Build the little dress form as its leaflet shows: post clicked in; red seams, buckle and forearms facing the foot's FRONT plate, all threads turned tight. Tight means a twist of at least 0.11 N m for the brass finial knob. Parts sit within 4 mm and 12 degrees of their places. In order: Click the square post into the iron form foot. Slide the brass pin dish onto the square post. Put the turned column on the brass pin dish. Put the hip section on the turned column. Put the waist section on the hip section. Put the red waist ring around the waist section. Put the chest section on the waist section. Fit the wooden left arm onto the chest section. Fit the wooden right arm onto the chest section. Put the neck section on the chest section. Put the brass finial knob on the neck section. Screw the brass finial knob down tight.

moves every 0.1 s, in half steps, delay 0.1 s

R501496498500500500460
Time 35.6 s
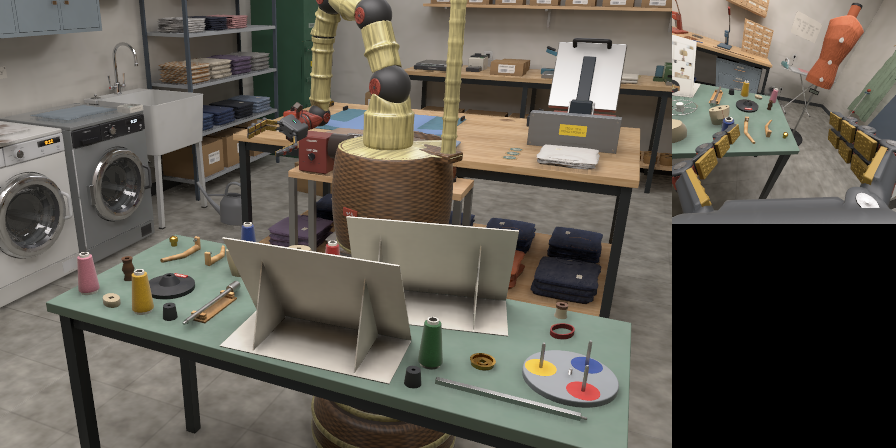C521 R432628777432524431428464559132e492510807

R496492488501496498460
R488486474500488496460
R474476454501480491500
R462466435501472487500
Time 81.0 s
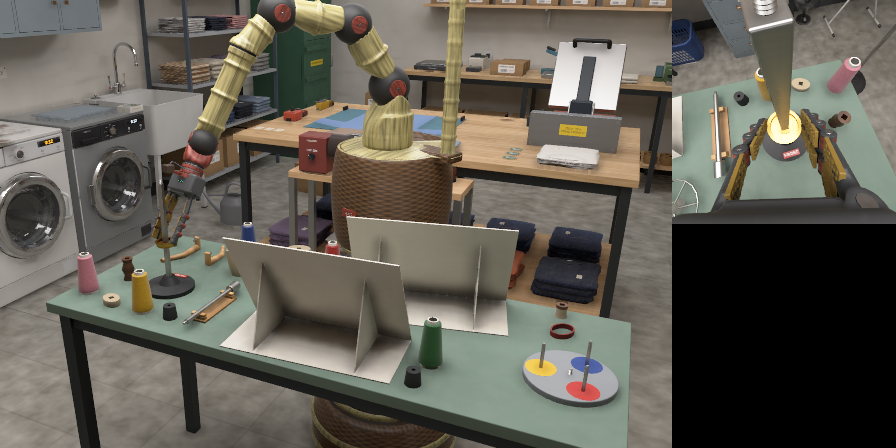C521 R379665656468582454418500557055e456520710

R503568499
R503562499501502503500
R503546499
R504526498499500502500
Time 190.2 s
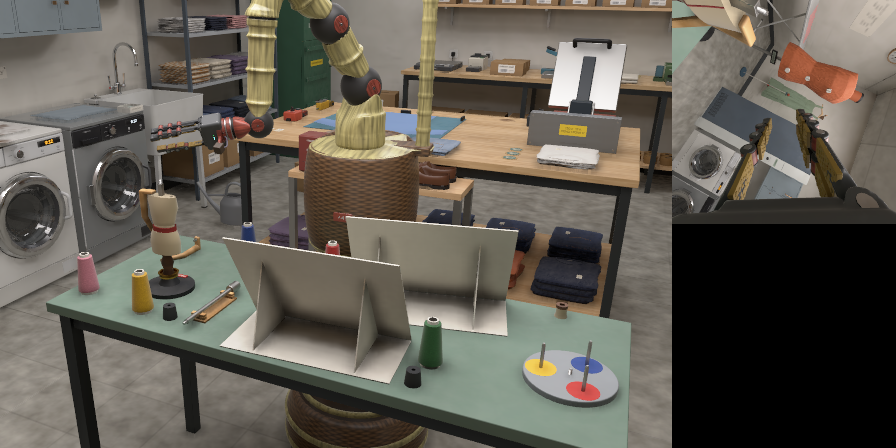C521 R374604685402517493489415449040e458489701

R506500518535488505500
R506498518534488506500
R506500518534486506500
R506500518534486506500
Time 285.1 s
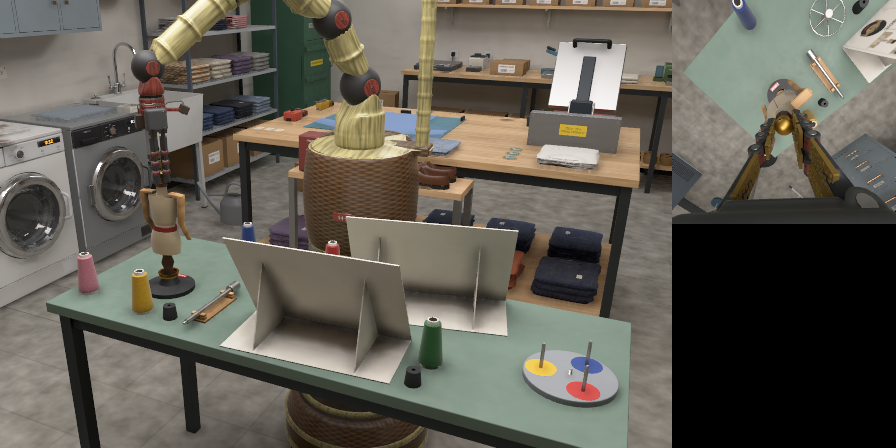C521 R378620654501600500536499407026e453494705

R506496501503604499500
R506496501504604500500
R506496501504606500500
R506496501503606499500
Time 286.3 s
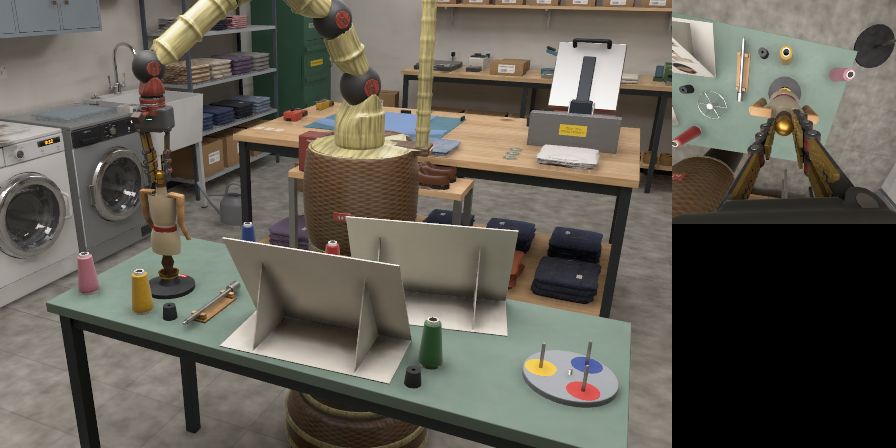C521 R379620655500600500402500521026e453494705

R504496500500514500500
R506496501500510500500
R506496501500508500500
hold
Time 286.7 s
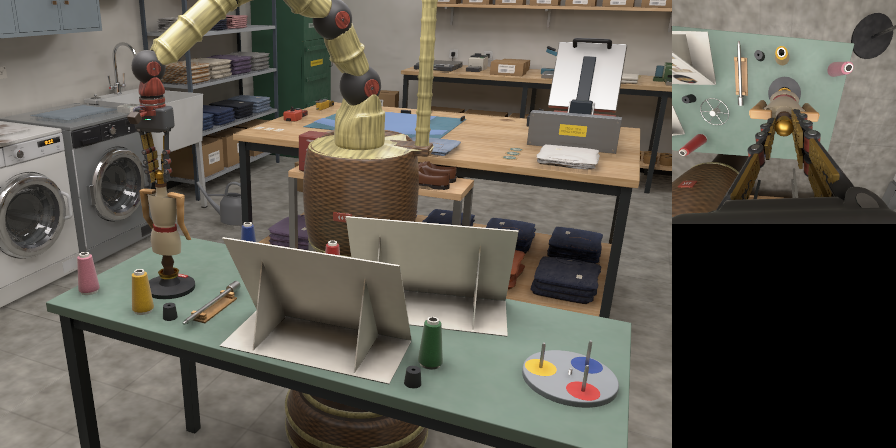C521 R379620655500600500404500529026e453494705

hold
R506496501500504500500
hold
Re483498490
Re483498490
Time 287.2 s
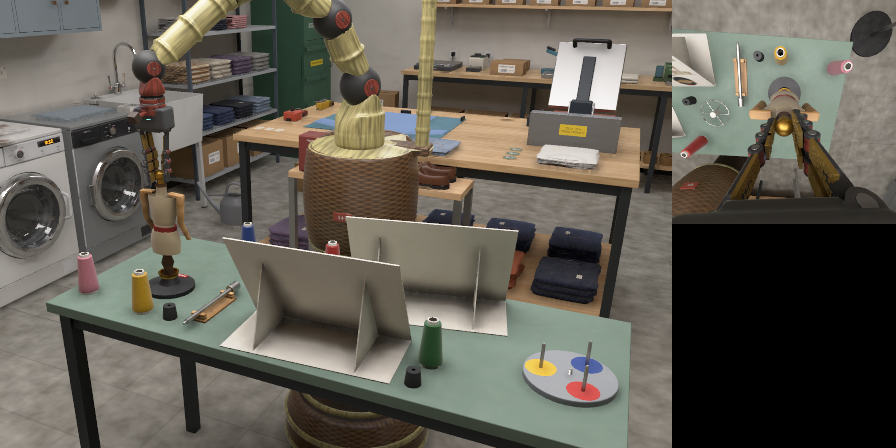C521 R379620655500600500405500530026e454494705

hold
hold
R504496500498502499521
Re486502489
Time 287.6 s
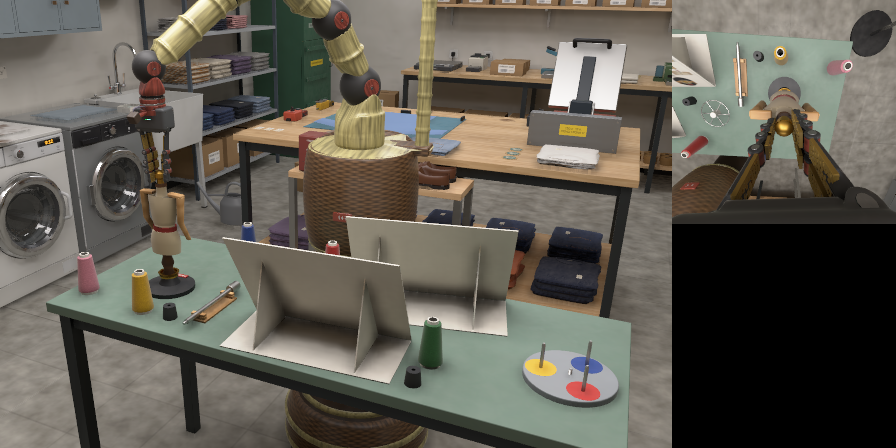C521 R379620655500600500405500531026e453494704

hold
hold
hold
R503498502500500500500
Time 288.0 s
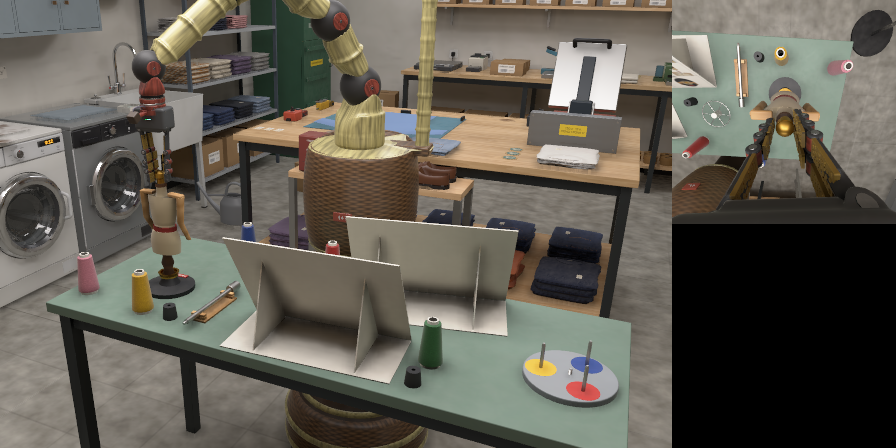C521 R379620654501600500405501531034e453493704

hold
hold
R502486504500500500540
R502470504500500500540
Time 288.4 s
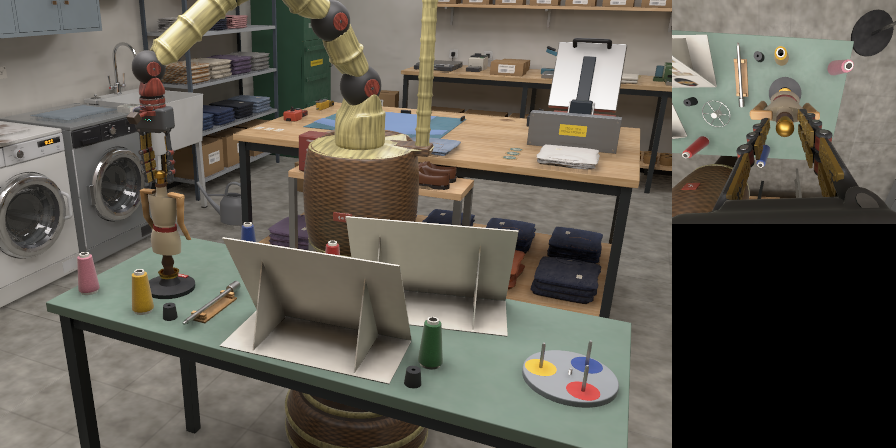C521 R379620655501600500405501531047e453494704

R504452505500500500540
R507436507500500500540
R519428514500500500540
R535432526500500500540
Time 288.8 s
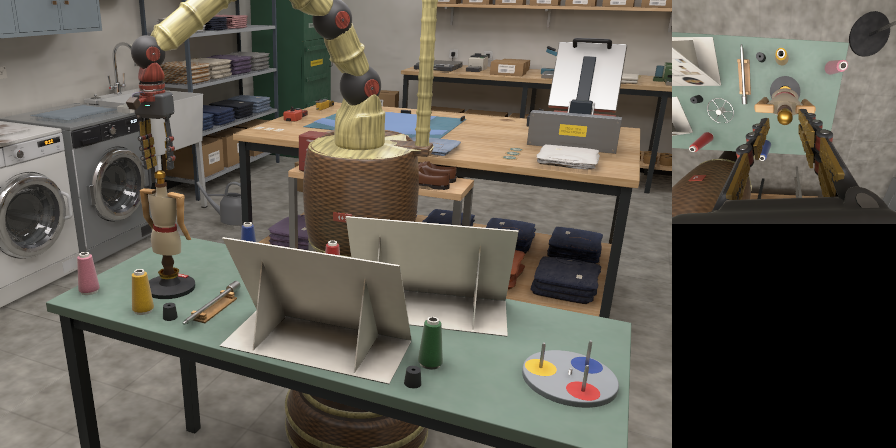C521 R379609656500600500405500531051e456490707

R549438535500500500540
R554444538500500500540
R550456533501500498540
R538470523501500498540
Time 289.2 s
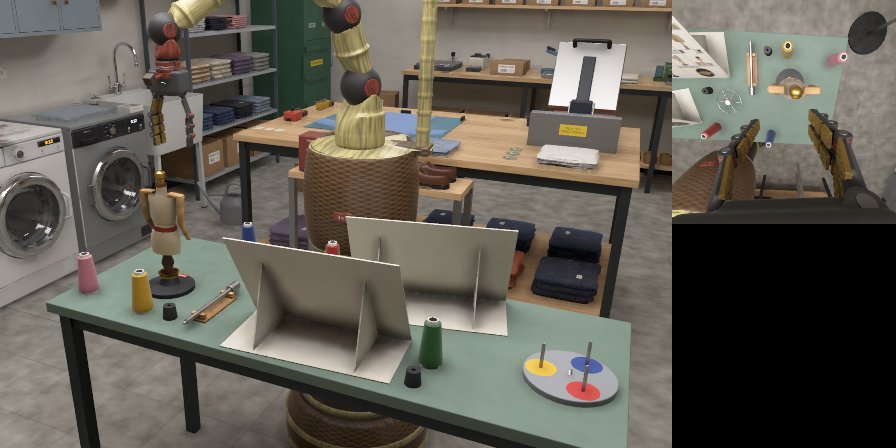C521 R390596663500600499405500531084e467480714

R520482513501500498540
R509492505501500498535
hold
hold
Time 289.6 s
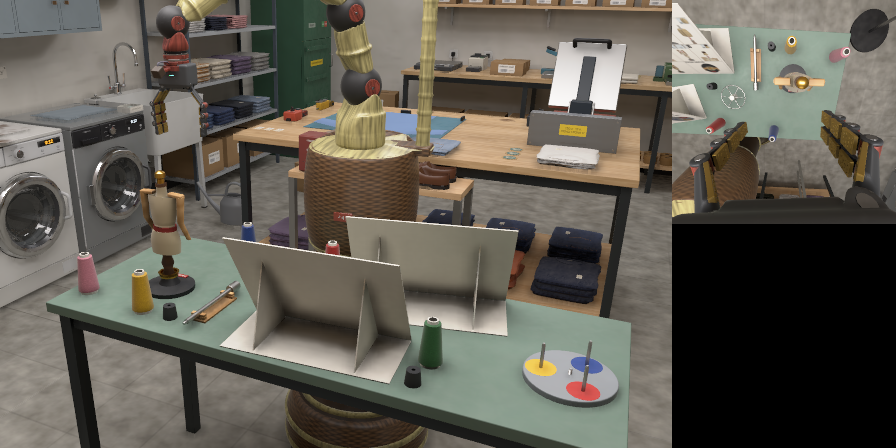C521 R393594665501600500405501531119e471477717

hold
hold
R504492500500492500460
R502486497499484502460
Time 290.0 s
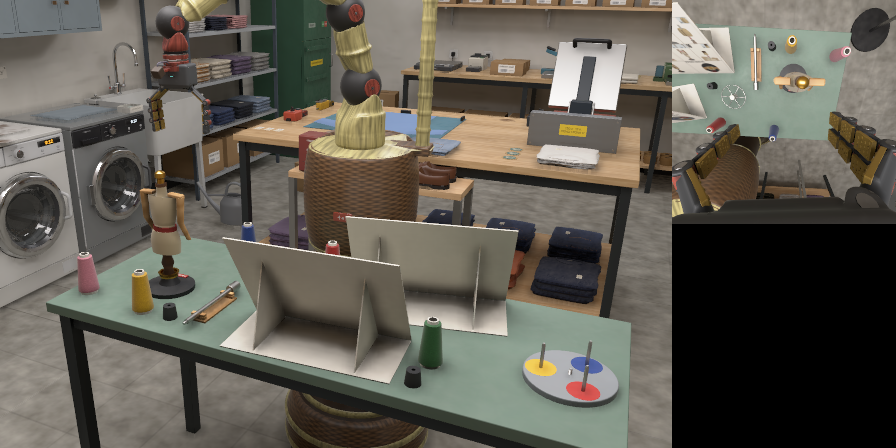C521 R393593665501600500405501530132e471477717

R502480492499476502460
R502476489499468502500
R502476489499466502460
R502478489499464502460
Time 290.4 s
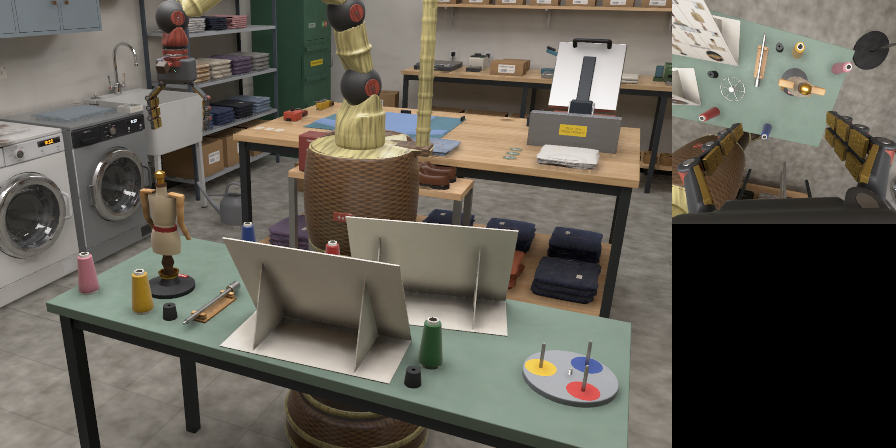C521 R393590663500600499401500510121e473476717

R502484489499464502460
R503490488499464502460
R505496489499466502460
R505500489499466502460
